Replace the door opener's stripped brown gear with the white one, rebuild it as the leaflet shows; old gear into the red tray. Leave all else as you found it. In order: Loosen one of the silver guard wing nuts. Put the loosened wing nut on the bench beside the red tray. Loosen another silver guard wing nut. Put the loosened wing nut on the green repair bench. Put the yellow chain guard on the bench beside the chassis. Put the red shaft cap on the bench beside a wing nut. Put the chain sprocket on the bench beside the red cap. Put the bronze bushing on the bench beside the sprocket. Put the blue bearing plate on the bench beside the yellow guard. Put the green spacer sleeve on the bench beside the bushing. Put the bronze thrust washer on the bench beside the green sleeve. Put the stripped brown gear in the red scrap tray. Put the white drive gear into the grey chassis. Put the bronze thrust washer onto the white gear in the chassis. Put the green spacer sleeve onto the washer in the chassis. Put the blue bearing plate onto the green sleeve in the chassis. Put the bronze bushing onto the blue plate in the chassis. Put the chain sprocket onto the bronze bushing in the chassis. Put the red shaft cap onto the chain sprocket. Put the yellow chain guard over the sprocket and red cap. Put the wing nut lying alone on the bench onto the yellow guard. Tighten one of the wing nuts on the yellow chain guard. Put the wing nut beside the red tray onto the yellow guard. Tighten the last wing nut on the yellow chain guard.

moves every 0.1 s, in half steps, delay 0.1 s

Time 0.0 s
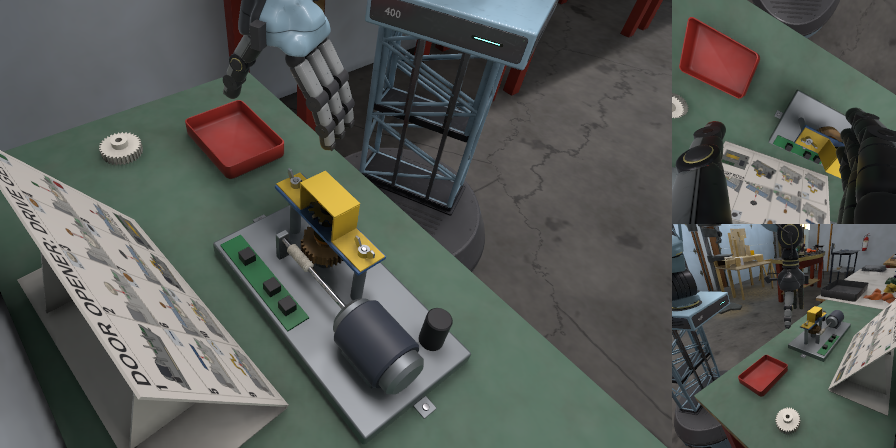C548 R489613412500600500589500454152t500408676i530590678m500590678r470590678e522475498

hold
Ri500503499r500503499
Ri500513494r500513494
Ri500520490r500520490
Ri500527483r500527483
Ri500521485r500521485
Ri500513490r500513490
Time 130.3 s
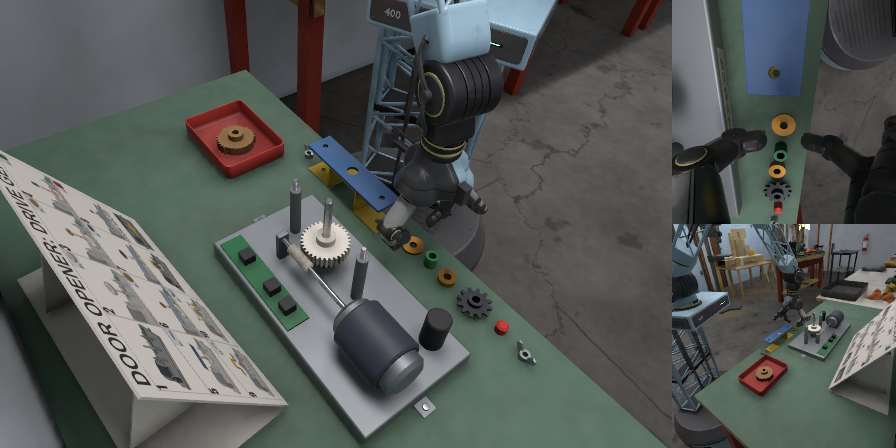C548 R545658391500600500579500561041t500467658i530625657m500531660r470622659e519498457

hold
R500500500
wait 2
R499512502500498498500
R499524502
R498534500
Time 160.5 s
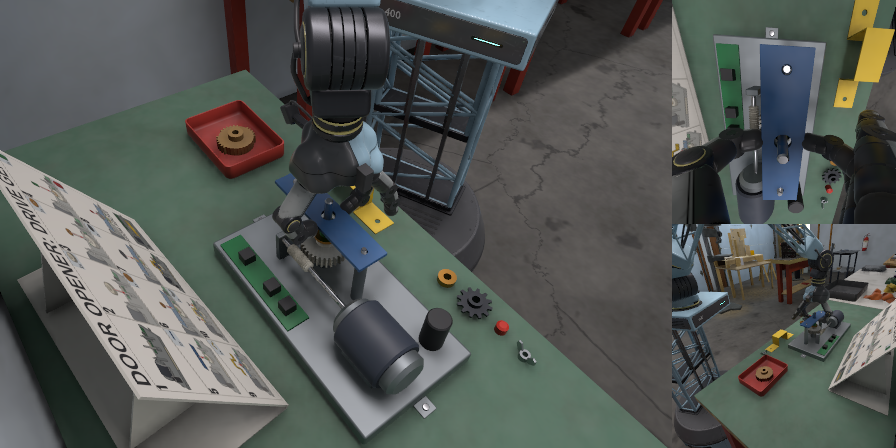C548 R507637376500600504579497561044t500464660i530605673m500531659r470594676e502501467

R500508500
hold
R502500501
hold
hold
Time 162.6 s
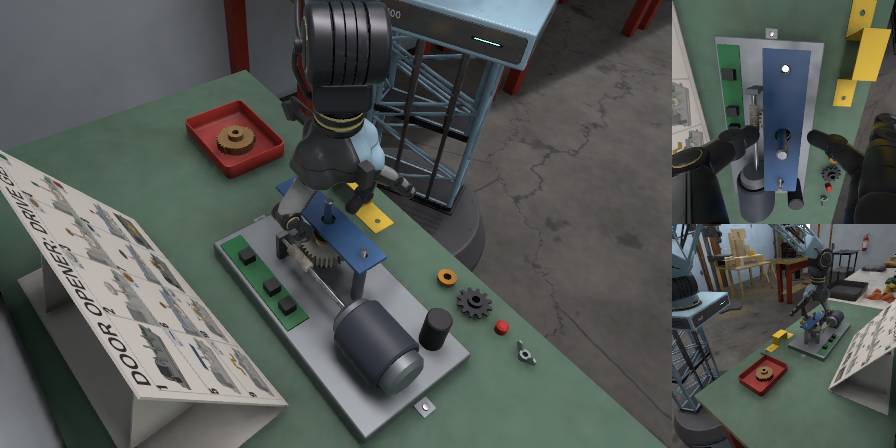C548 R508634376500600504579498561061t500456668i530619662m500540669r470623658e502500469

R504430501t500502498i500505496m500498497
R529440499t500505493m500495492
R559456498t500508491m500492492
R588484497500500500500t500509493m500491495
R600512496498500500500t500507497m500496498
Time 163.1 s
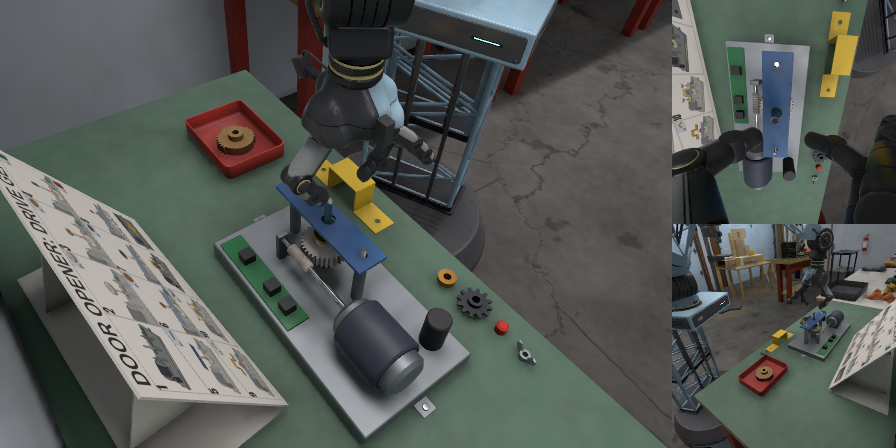C548 R513618376500600504579498561049t500462661i530623659m500535662r470625657e508493474

R596542497t500505499m500497499
R588560497t500499503m500498499
R578576497498500499500t500497504i500499500m500491497r500496504
R571584497t500496500i500502498m500497500r500500501
R570586499496498499500t500501499m500500501
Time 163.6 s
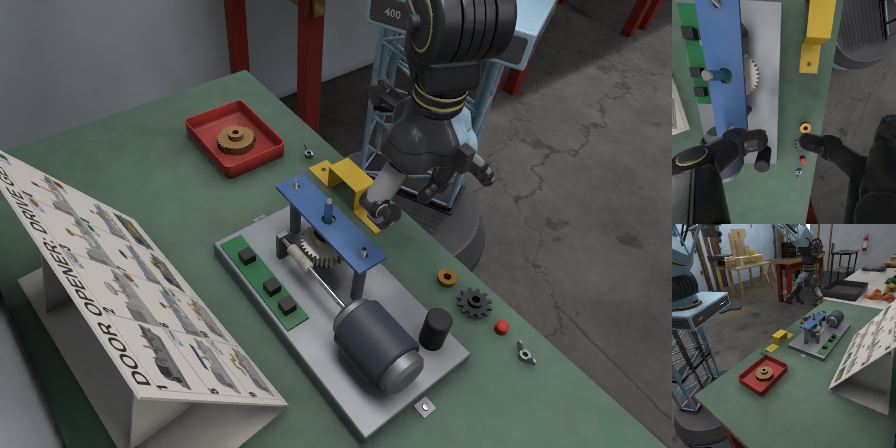C548 R536629375499600503579499561037t500467659i530622660m500527659r470624657e515494466

R569586497t500503498m500501501r500501499
R565582498t500504499i500505496m500501500
R557574496498500499500
R542556496t500502500i500502498m500501500r500502498
R526538496
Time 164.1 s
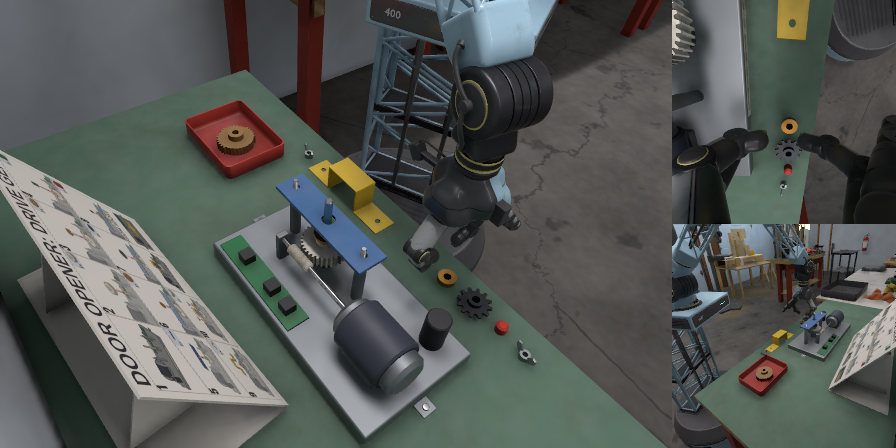C548 R553650374500600501579500562034t500469658i530624657m500526660r470623659e521502452

R514520497
R505512497
hold
hold
Rr500503497
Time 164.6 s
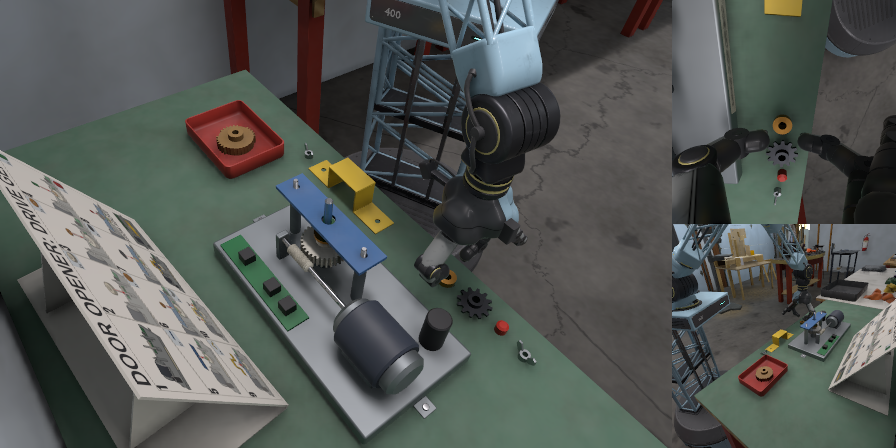C548 R557656373500600500579500562034t500470658i530625657m500527660r470623659e523505447

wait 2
R500512500
R500524500498500500500
R498532499
R500530498
R498524500
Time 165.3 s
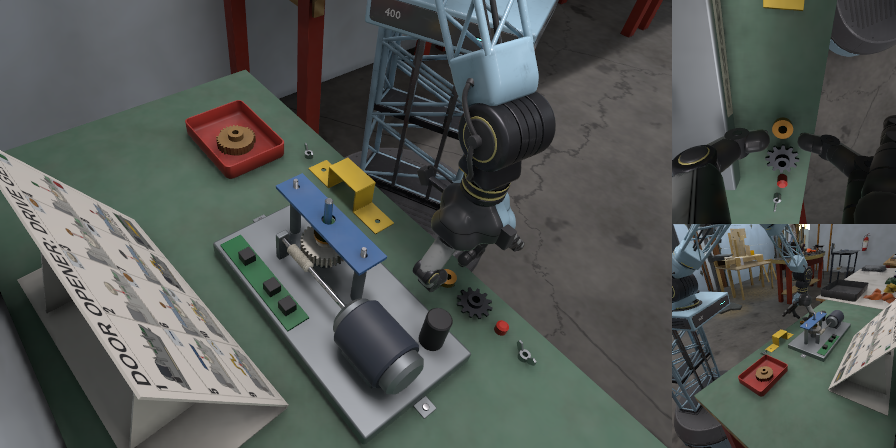C548 R557660373500600500579500562033t500470658i530625657m500527660r470622659e523507445

R500514500
hold
hold
R500500500t500502500m500499501r500502498
Rt500505500m500496501
Rm500495500
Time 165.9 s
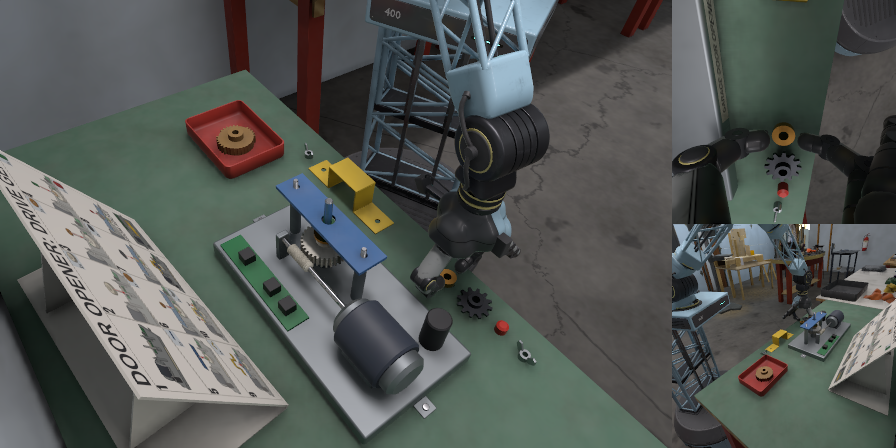C548 R557663373500600499579500562032t500471658i530625657m500527660r470622660e523509444

Rt500504500m500495500
Rt500503500m500495500
Rt500503500m500495500
Rt500498500m500499500
Rt500501498i500498502m500496497r500502498
Rt500503497i500493506m500494496r500499501
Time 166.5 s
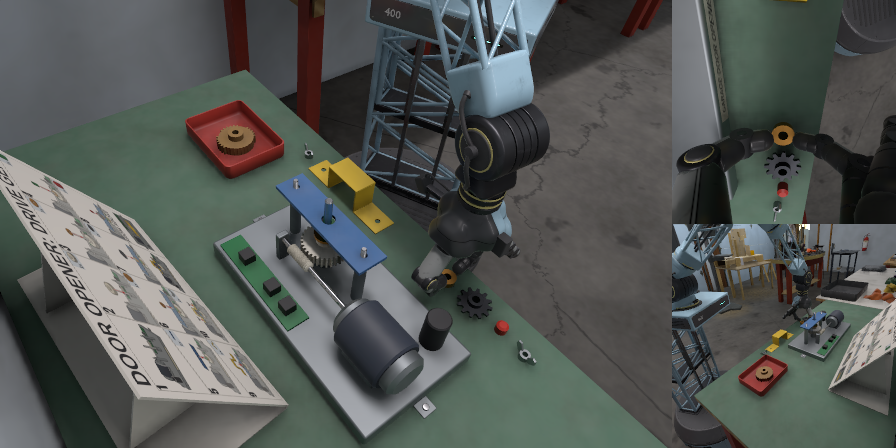C548 R557663373500600499579500562022t500475659i530625657m500520660r470621660e523509444

Rt500502498m500495498r500497502
Rt500504498i500494505m500494498r500497503
Rt500505498i500494505m500493497r500496503
Ri500493505m500492497r500493505
Rt500506498i500495503r500493505
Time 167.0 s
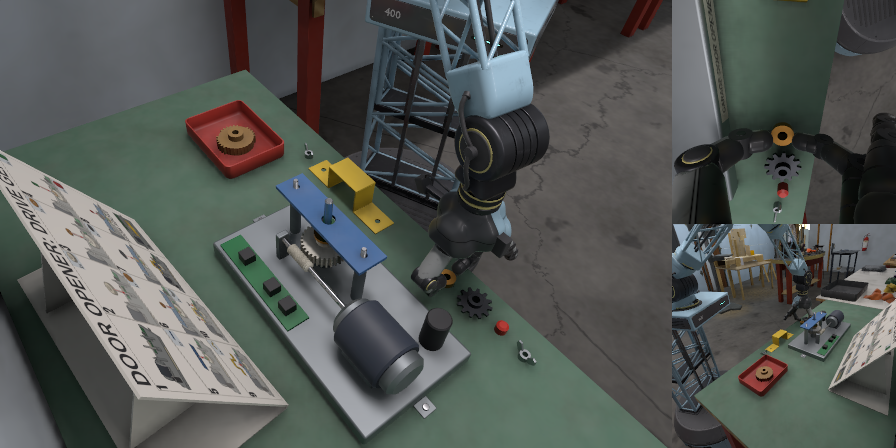C548 R557663373500600499579500562022t500475658i530616665m500520660r470616664e523509444

Ri500497502m500490496r500493505
R500498502t500507497i500494504m500489495r500493504
R500492502t500508497i500492505m500488495r500494504
R498480500r500494503
R484452500t500508496i500495503r500494503
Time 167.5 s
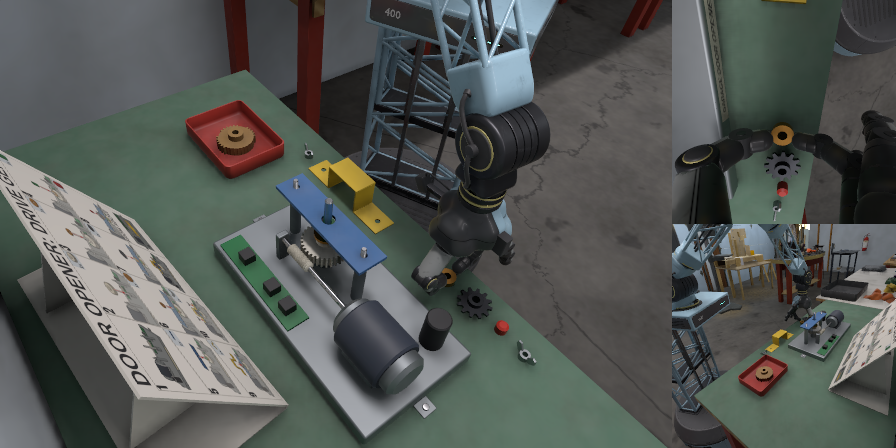C548 R557662373500600499579500562022t500475659i530605671m500520660r470606671e523509444

R467426502i500495502
R448408505i500496502r500495503
R439406505i500496502r500495502
R433408504i500495502
R431408505
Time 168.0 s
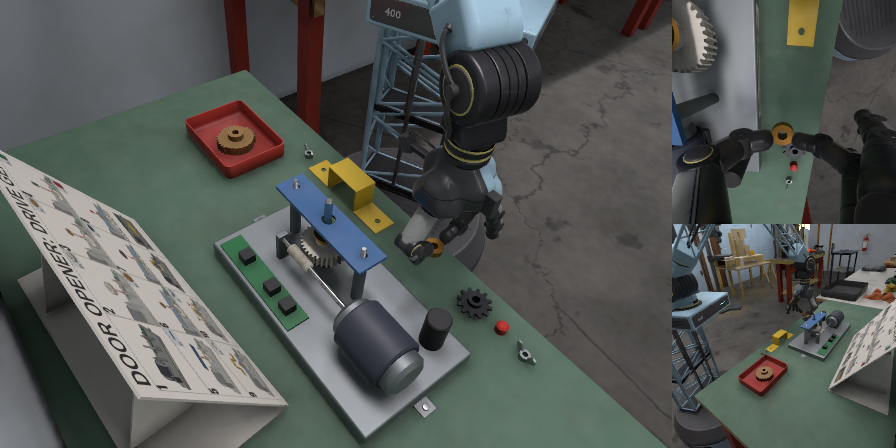C548 R546642374500600499579501562022t500475659i530599675m500520661r470597676e519499456

R429410505r500499501
R427412504
R417424504
R409438506
R401464506
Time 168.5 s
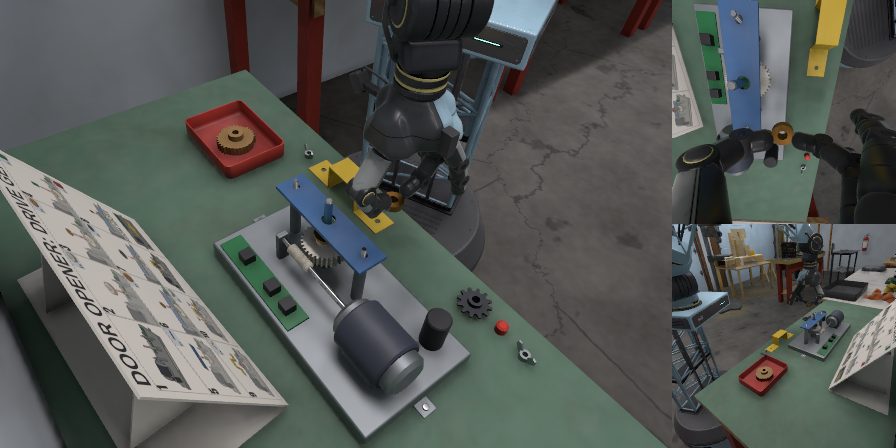C548 R527621375500600499579501562022t500475659i530595676m500520661r470595676e514491471

R404486505
R425504504
R449510502
R476510502500500502500
R492508500
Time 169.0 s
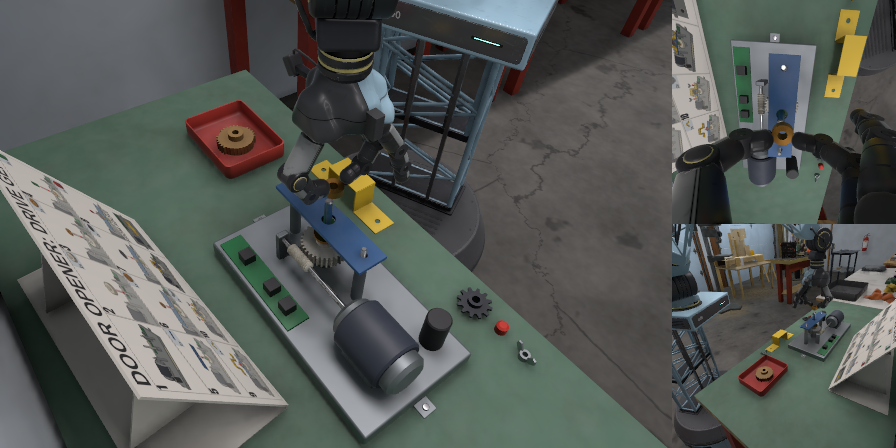C548 R508619376500600499579500562022t500475659i530595676m500520661r470595677e506492477

hold
hold
hold
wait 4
R500502500
R499504502e492504500
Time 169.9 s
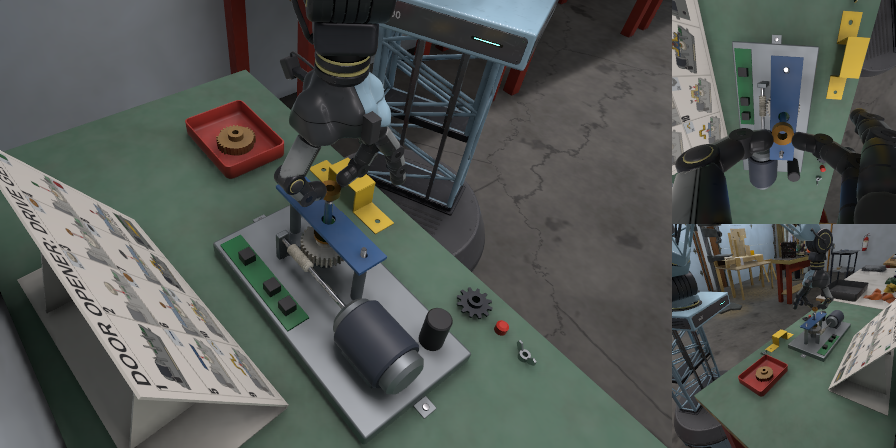C548 R507620376500600500579500562022t500475659i530595676m500520661r470595677e506492476

R499508502
R500510500
R502510500
R502510500
R498510500
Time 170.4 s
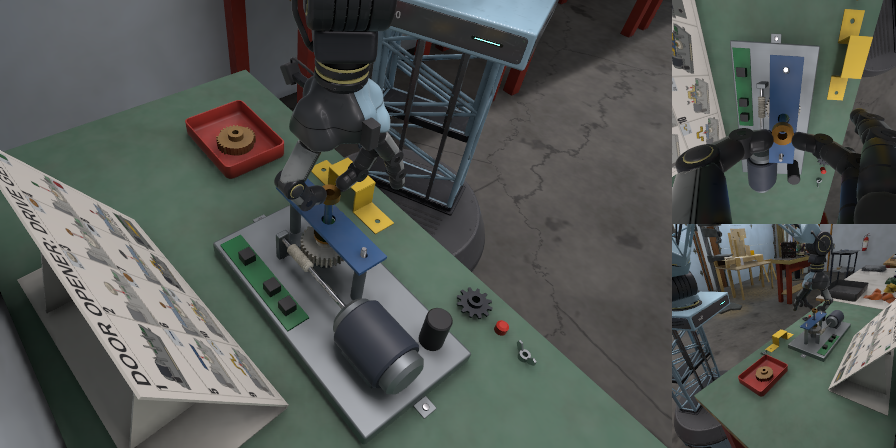C548 R507622376500600500579500562022t500475659i530595676m500520661r470595677e504493476

R500510500
R500510500
R500510500
R500510500
R502512500
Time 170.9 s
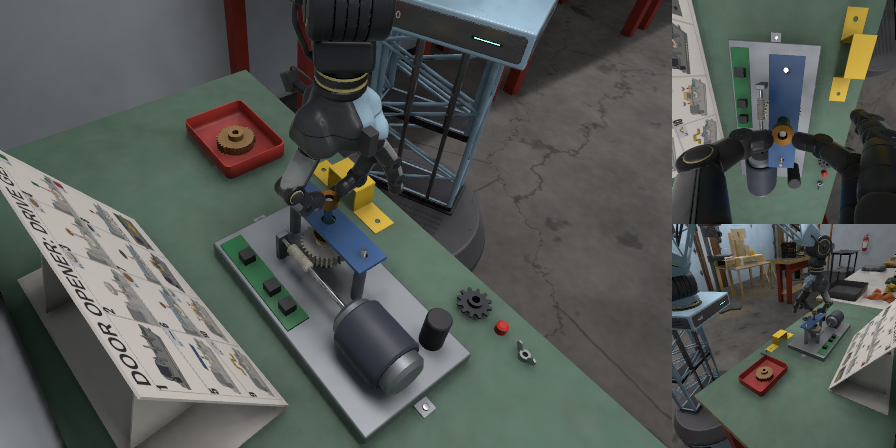C548 R507625376500600500579500562022t500475659i530595676m500520661r470595677e504494475

R502512501
R500510500
R500510500
R500510500
R500512500
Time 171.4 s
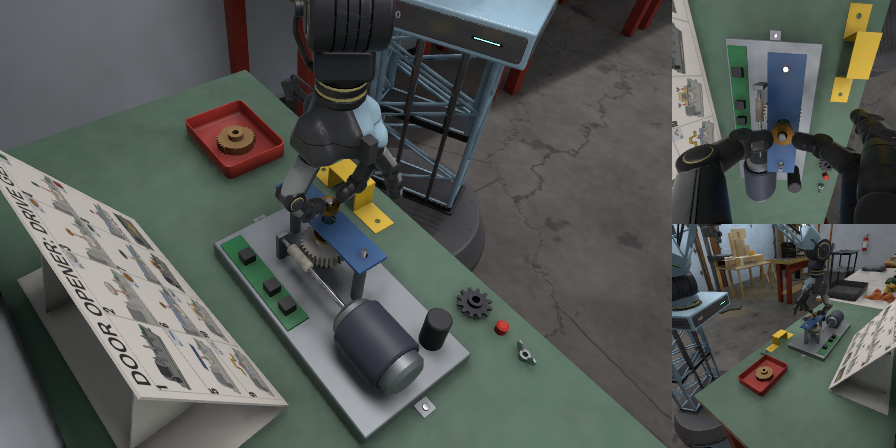C548 R508628376500600500579500562022t500475659i530595676m500520661r470595677e503496473

R500512500
R500510500
R500510500
R500510502
R500512502
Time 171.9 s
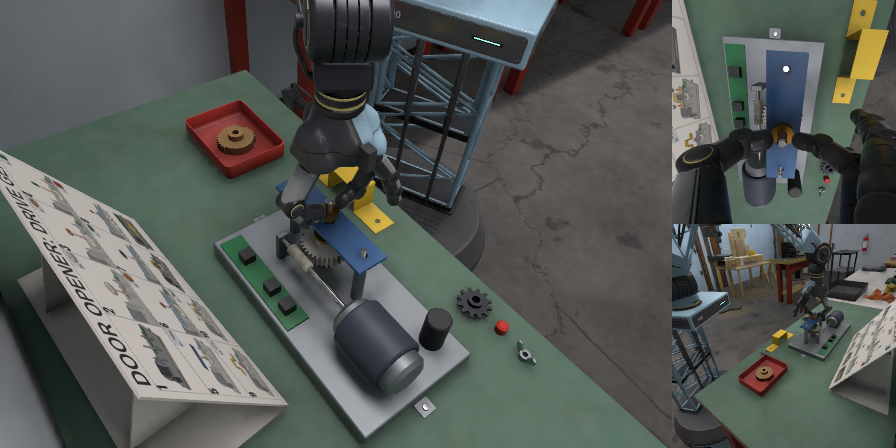C548 R508631376500600500579500562022t500475659i530595676m500520661r470595677e503497472

R500510500
R500510500
R500508500
hold
hold
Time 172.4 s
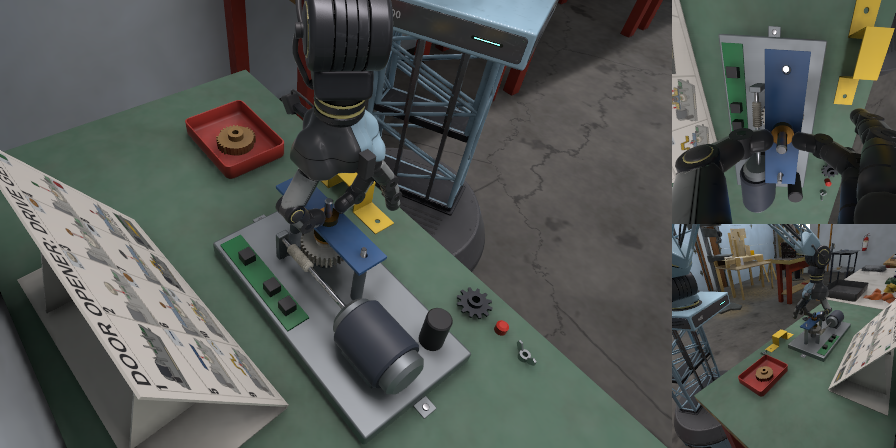C548 R508633376500600500579500562022t500475659i530595676m500520661r470595677e502498471

Rt500504498m500494497
R500502500500502500500t500500501m500499500
Rt500499500m500501500
hold
Rt500498500m500502500
Rt500498500m500502500
Rt500495500i500502499m500506500r500502499
R500496500i500515492m500506500r500515491
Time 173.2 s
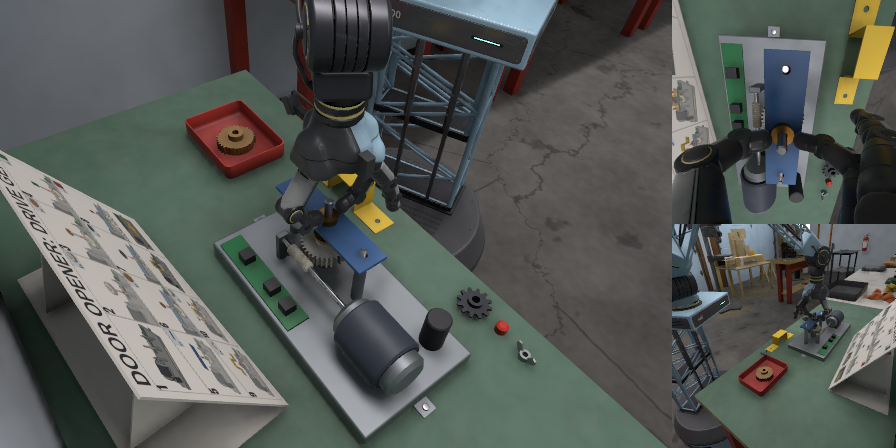C548 R508633376500600500579500561026t500473659i530595676m500522661r470595677e502498471

R500484500t500498500i500520489r500521487
R500466500t500500499i500519488r500522486
R500448502i500515489r500515489
R508436500t500504500i500511491m500497500r500510492
R533434492t500504499i500506495m500496498r500503497
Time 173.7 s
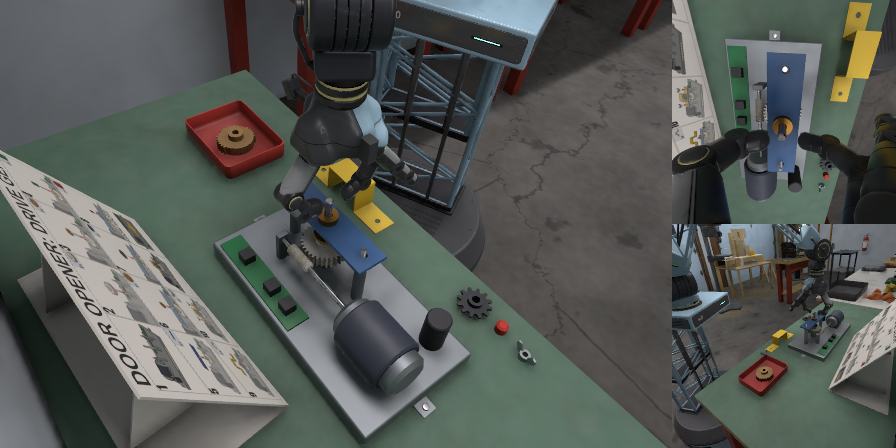C548 R508626376500600500579501561033t500470658i530620661m500527661r470621661e504495473

R562450485t500501500i500503497m500499499r500504496
R587490479m500499500
R600528478t500501499i500499501m500496499r500499501
R601556477t500501500i500501500m500499500r500501499
R598568478m500501500
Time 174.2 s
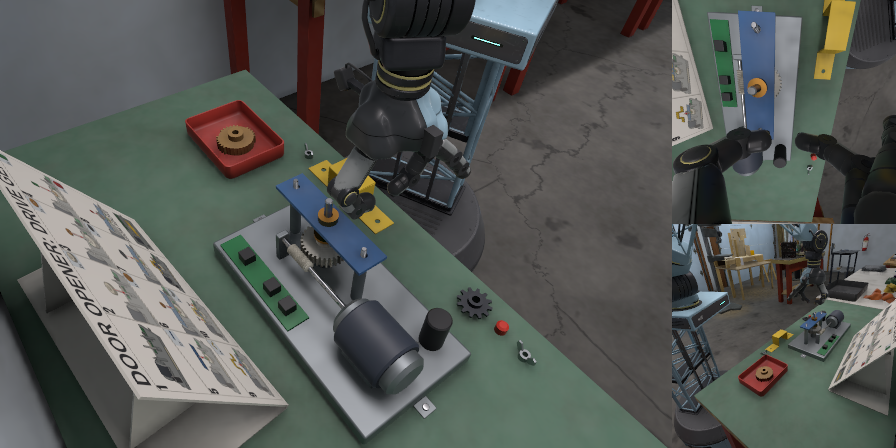C548 R526622372500600500579500561026t500473657i530624657m500523659r470624658e511492471

R592574480m500502501r500501499
R592574480
R592574480
R592572480i500502498
R585572479
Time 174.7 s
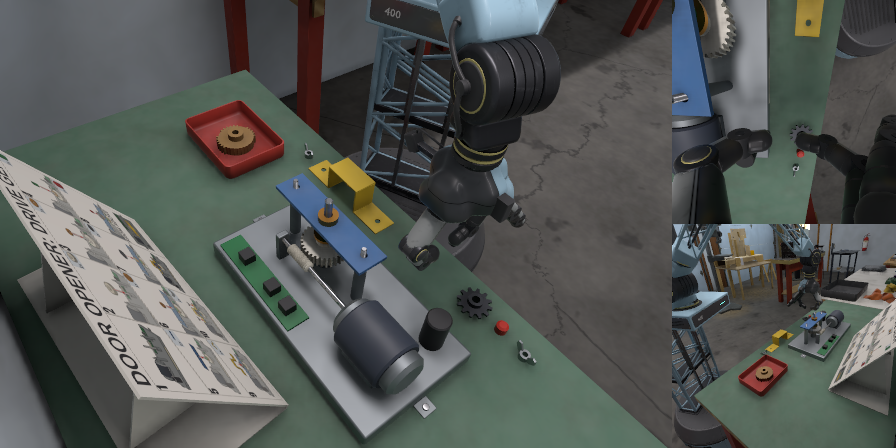C548 R550641366500600500579500561028t500473658i530623659m500524660r470625657e519500454

R578566481500498498500
R558552484
R536536489
R517520494
R507510496
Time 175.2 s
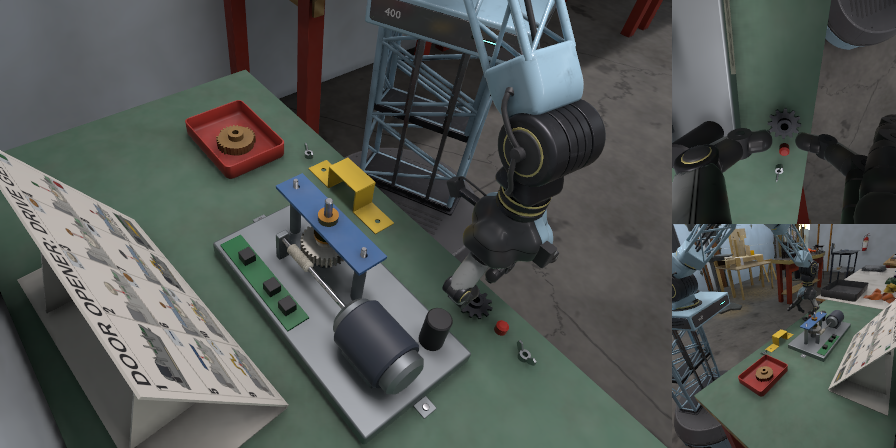C548 R566654362500600500579500562028t500473658i530623659m500524660r470625657e527510441

hold
hold
hold
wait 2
R500512500
R500524500
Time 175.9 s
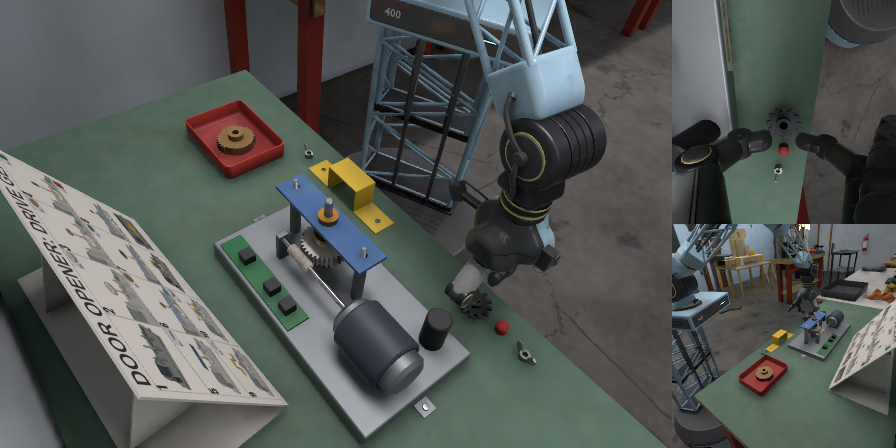C548 R566655362500600500579500562028t500473658i530623659m500524660r470625657e528510440

R500534500
R500530500
R502522501
R500512502
hold
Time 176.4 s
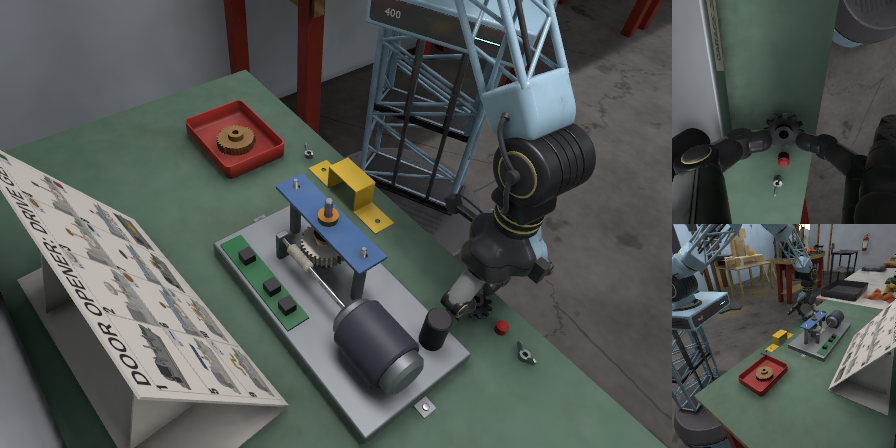C548 R566662362500600500579500562028t500473658i530623659m500524660r470625657e528514437

R498500500
Rt500502500i500502498m500498500
Rt500505500m500495500
R500500500m500495500
Rt500504500m500495500
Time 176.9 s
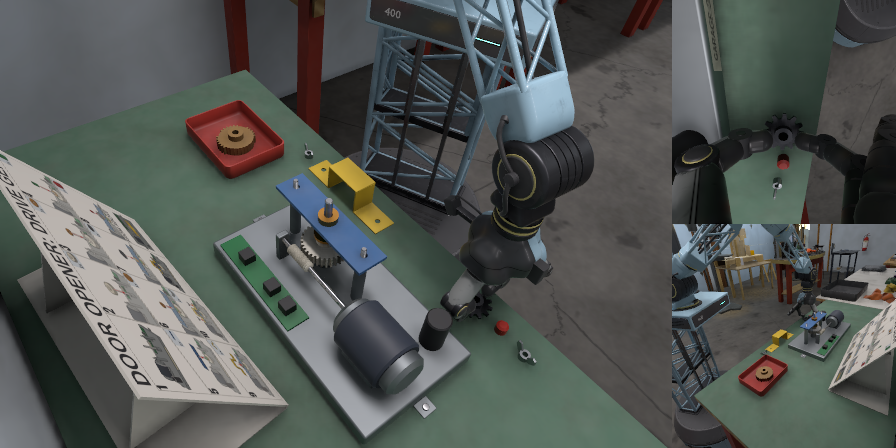C548 R566662362500600500579500562024t500475658i530622659m500522660r470625657e528514437

Rt500503500m500495500
Rt500503500m500495500
Rt500500499m500498498r500499501
Rt500501498i500500499m500495497r500495504
Ri500498501r500493506
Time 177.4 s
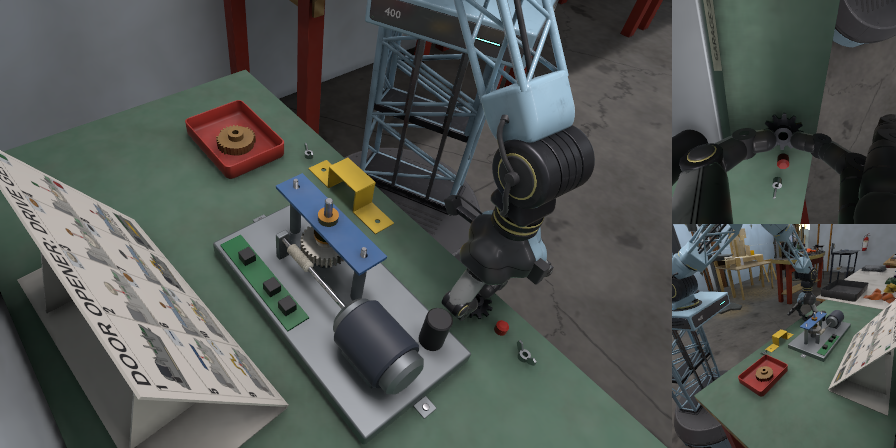C548 R566662362500600500579500562016t500478658i530622660m500518661r470625657e528514437

Rt500504498i500497502m500494498r500492506
Ri500499501m500494498r500492506
Rt500505498i500499500m500493497r500492506
Rt500506498i500500499m500492497r500493505
Rt500506497i500498501m500491496r500492505
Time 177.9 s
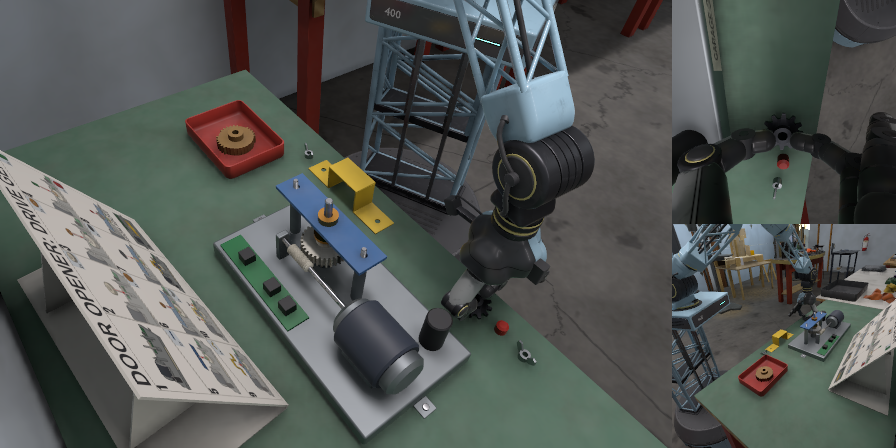C548 R566662362500600500579500562016t500478658i530614666m500517660r470613666e528514437

R500492500t500507497i500492505r500492505
R498480500m500490495r500492505
R492450502t500508496i500492505m500489495r500492504e492476525
R487422505i500492505r500494503e487462540
R481400505i500492504r500495502e486450551
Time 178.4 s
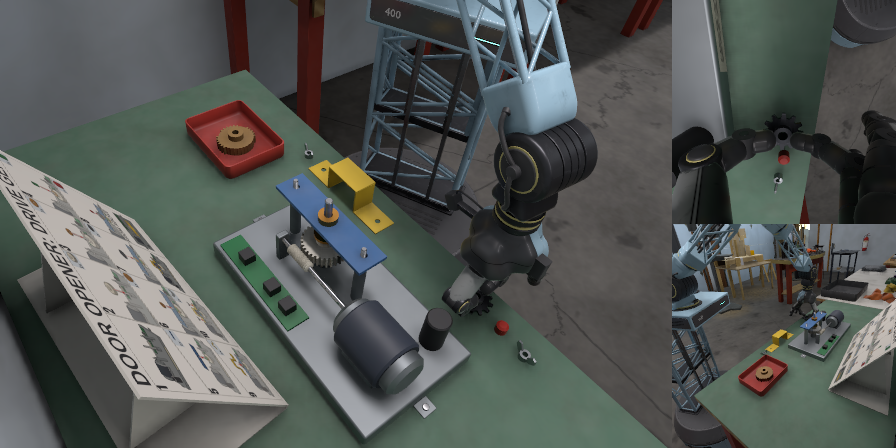C548 R565658362500600500579500562016t500478658i530606671m500517660r470601673e527512439

R473394507e487448555
R471394507t500507496i500496502r500497501e489450556
R467396508i500496502r500498501e489454556
R457400510e487458557
R443410512e483462556
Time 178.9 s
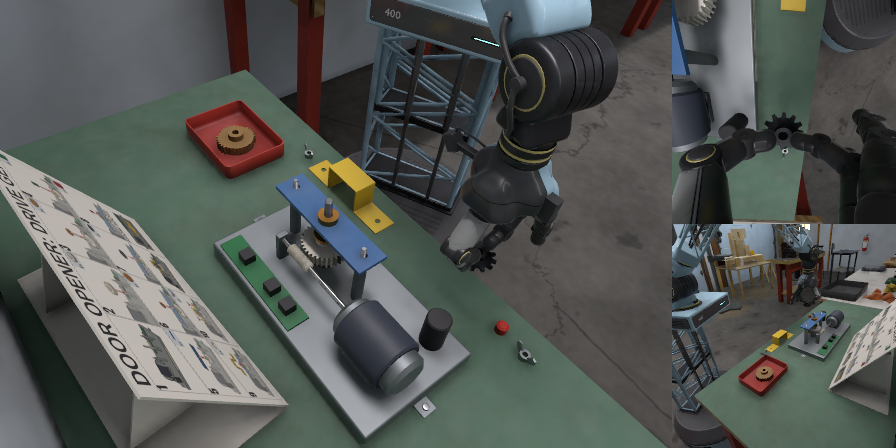C548 R559632364500600499579500562016t500478658i530597676m500518661r470596676e524499454

R424430517e476470553
R409452522e469478549
R399476525e463488544
R395492526500500502500e462494538
R393500524
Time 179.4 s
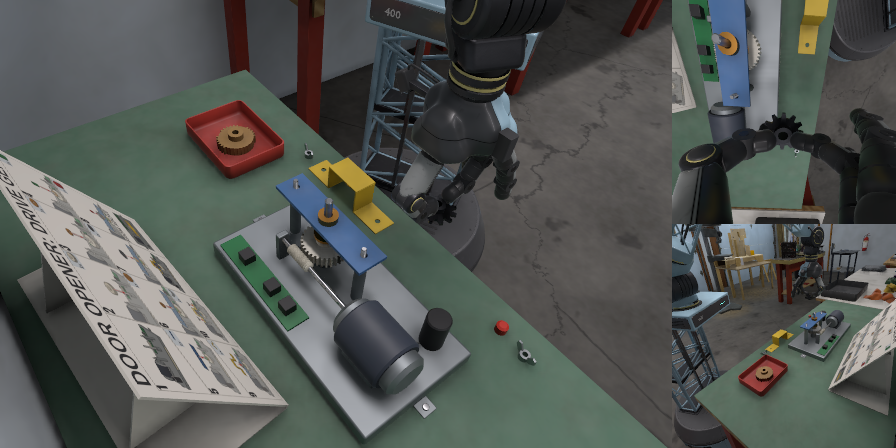C548 R539616368500600500579500562016t500478658i530595676m500518661r470595676e518491468

R393500524
R397502525
R409504522
R432506517
R457508510
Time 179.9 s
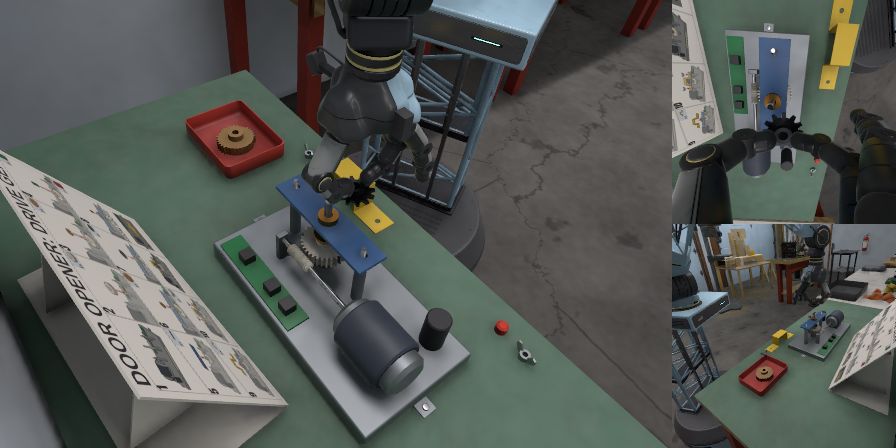C548 R513617375500600500579500562016t500478658i530595676m500518661r470595676e508491476

R481508505
R492508502
hold
hold
hold
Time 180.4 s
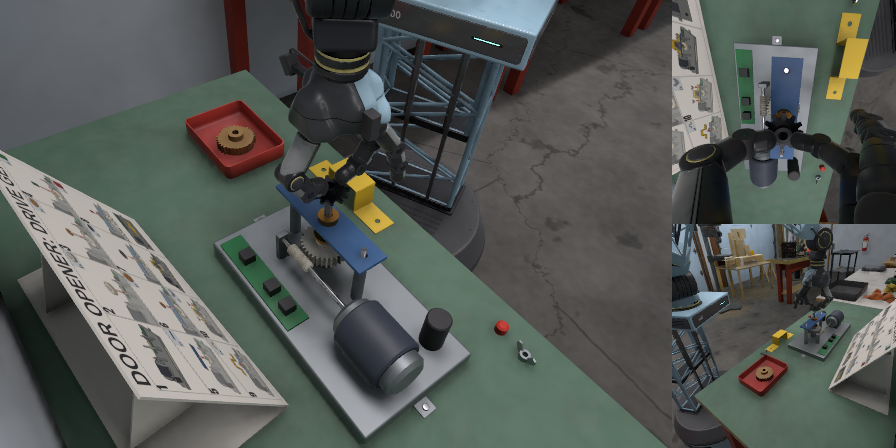C548 R507619376500600500579500562016t500478658i530595676m500518661r470595676e505492477

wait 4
R502502500
R502504500
R502508500
R500510500
R500510500
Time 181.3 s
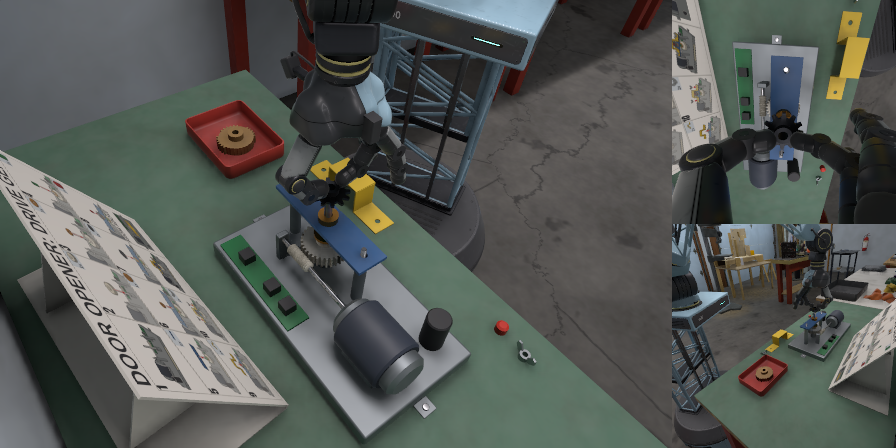C548 R507620376499600500579501562016t500478658i530595676m500518661r470595676e506493476

R500510500
R500510500
R500510500
R500510500
R500510502
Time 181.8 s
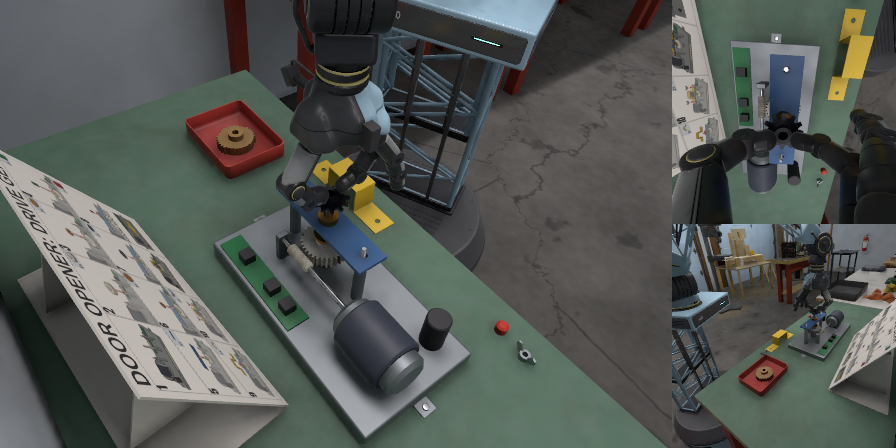C548 R508623376500600500579500562016t500478658i530595676m500518661r470595676e505494475

R500510502
R500510500
R500510500
R500510500
R500510500
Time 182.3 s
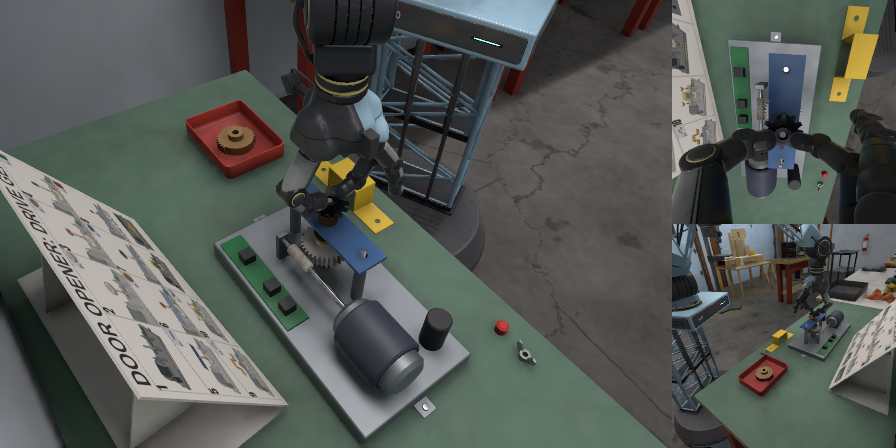C548 R507626376499600500579500562016t500478658i530595676m500517661r470595676e504495474

R500510500
R500510500
R500510500
R500508500
hold
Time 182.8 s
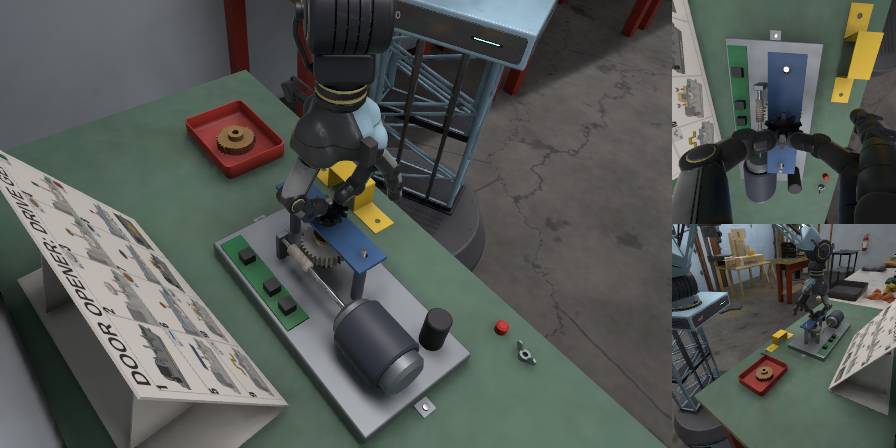C548 R507628376500600500579501562016t500478658i530595676m500517660r470595676e504496473

hold
R500502500500502500500t500504498m500494497
Rt500501500m500499500
R500502500500502500500t500499500m500501500
hold
Rt500498500m500502500
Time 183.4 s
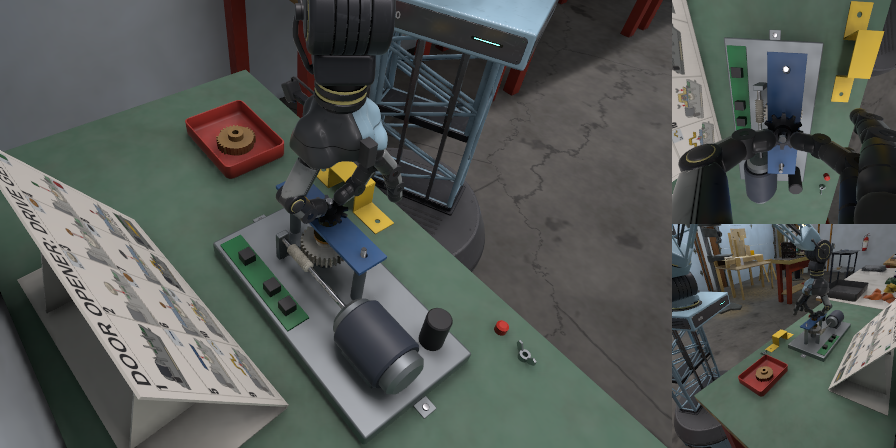C548 R507628376500600500579501561016t500478658i530595676m500517660r470595676e504496473

Rt500498500m500502500
Rt500494500i500502499m500506500r500502499
Rt500496500i500516492r500515492
R500492502t500498500i500520488r500517491
R500482500i500520487r500516490
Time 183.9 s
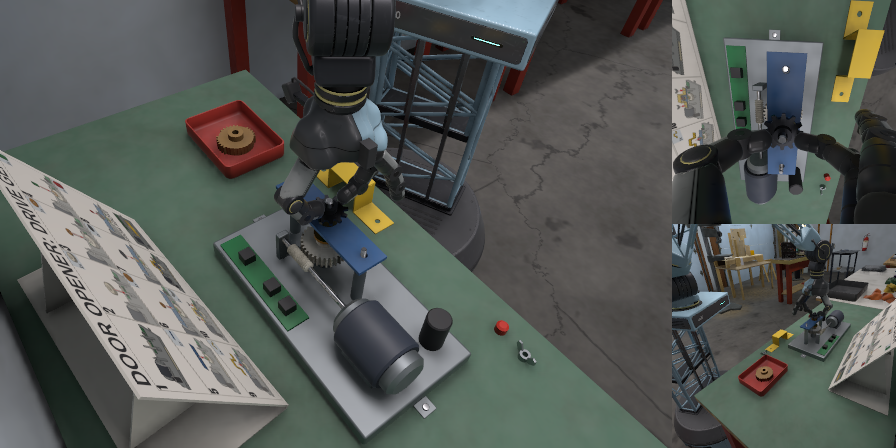C548 R508629376500600500579500561027t500473658i530605672m500523660r470604672e504496473

R500470500i500514489r500515489
R504464499i500510492r500512490
R530460489i500505496r500509493
R563460478
R593476467i500503497
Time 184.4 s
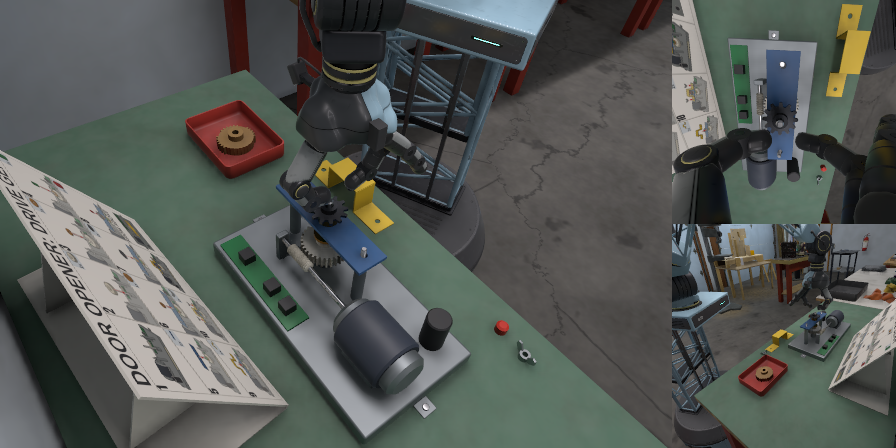C548 R511620375500600499579501561028t500473658i530622659m500524660r470624658e506493475

R606496464
R608516461i500503497
R604532462i500504496
R599548466
R593560467
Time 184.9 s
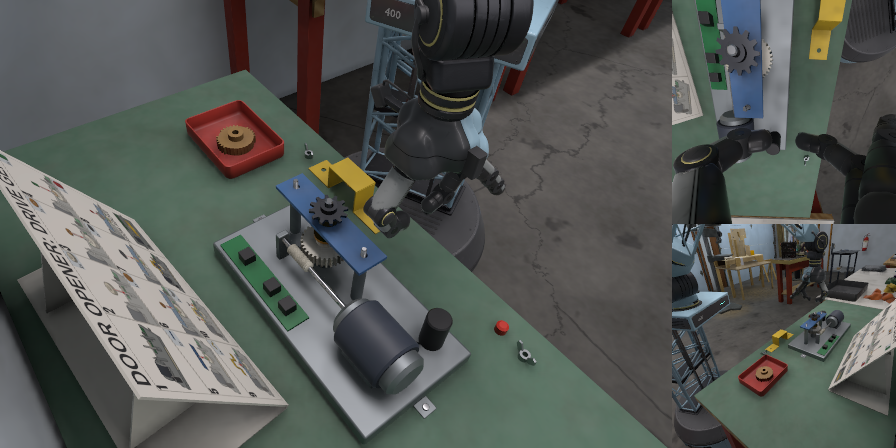C548 R537623365499600500580500561028t500473658i530622660m500524660r470624657e516494464

R591568469500498498500
R587574468
R586574471
R584574471
R582572472
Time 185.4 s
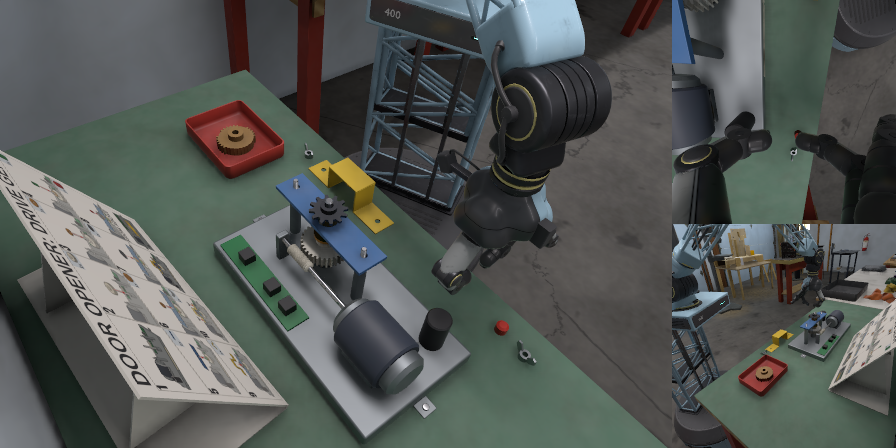C548 R560641357500600501579500561028t500473658i530622660m500524660r470624657e524505447

R575568471
R556554478
R535538485
R517522492
R509512494
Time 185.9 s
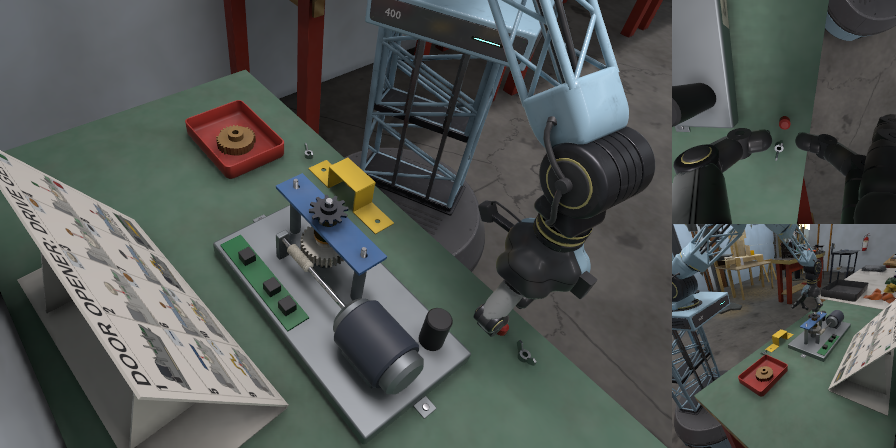C548 R574655351500600500579500561028t500473658i530622660m500524660r470624657e533516434

hold
hold
hold
hold
hold
R499518504e490512494
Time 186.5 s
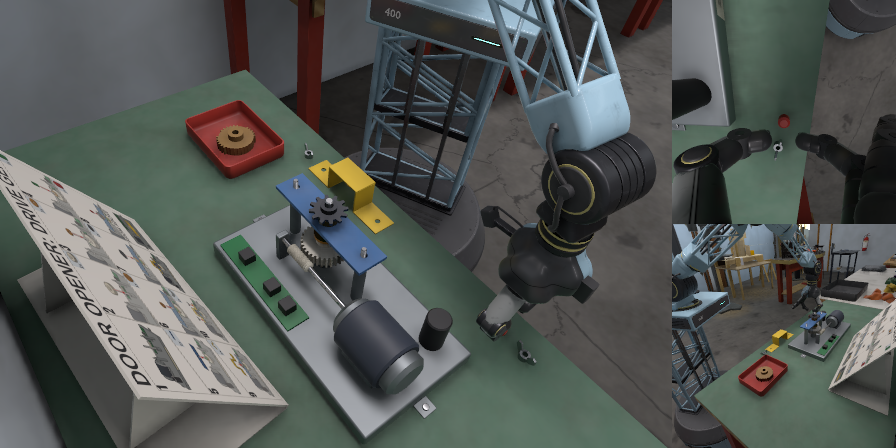C548 R575656351500600500579500561028t500473658i530622660m500524660r470624657e534517433

R498536507e491520488
R495548505e496526484
R499544502e502522485
R500532502e503518487
R500516500e502508493
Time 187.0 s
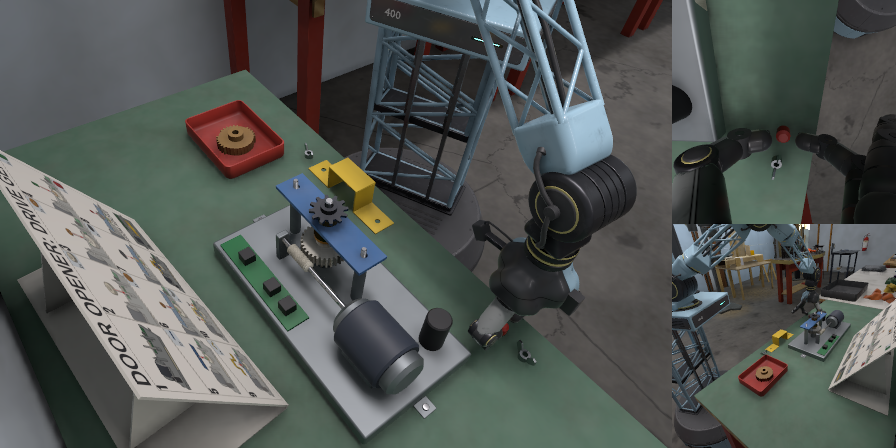C548 R575665352500600500579500561028t500473658i530622660m500524660r470624657e533522430

R500504500
hold
Rt500502500i500503497m500498500
Rt500505500m500495500
Rt500505500m500495500
Rt500504500m500495500
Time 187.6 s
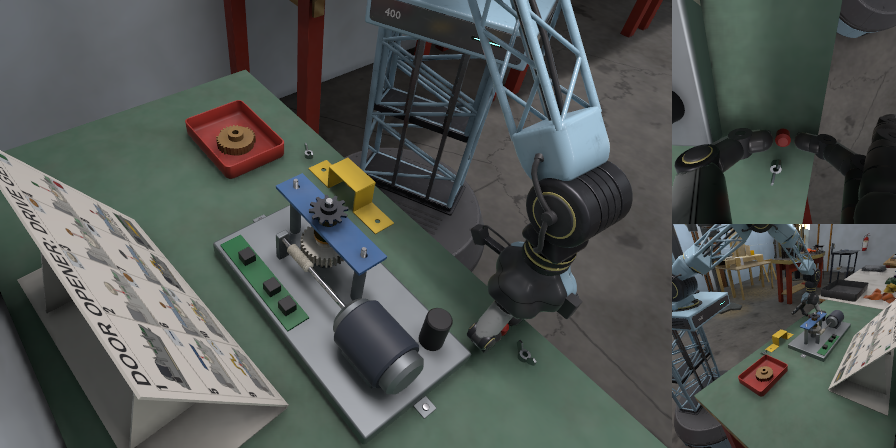C548 R575666352500600500579500561024t500475658i530621660m500522660r470624657e533523429

Rt500503500m500495500
Rt500503500m500495500
Rt500501498i500503497m500497498
Rt500505496i500500499m500490494r500495504
Rt500510493i500497503m500483489r500493506
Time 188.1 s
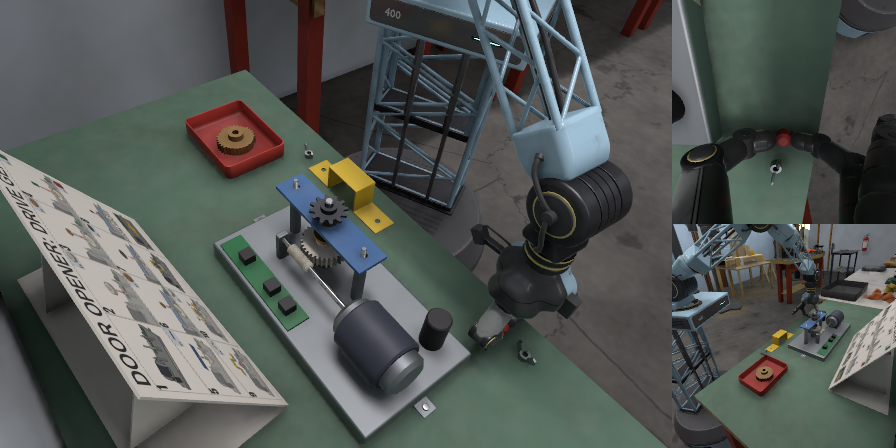C548 R575666352500600500579500561016t500478658i530621660m500517661r470624657e533523430

Rt500511494i500494504m500481489r500492506
Rt500512495i500494505m500481490r500492506
Ri500492505r500492506
Ri500492505r500492505
Ri500492505r500492505
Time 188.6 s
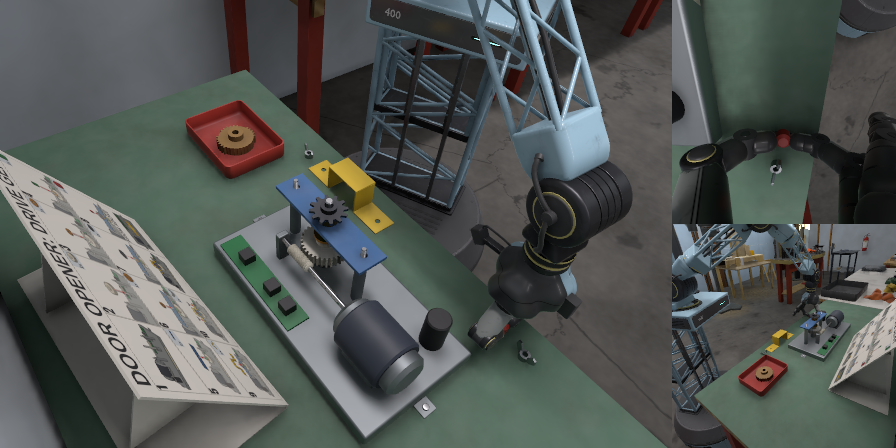C548 R575666352500600500579500561012t500480657i530612667m500516659r470613666e533523429

Ri500492505r500492505
R500498500i500493504r500492505
R500492500r500492505
R496480501
R485452506i500498501
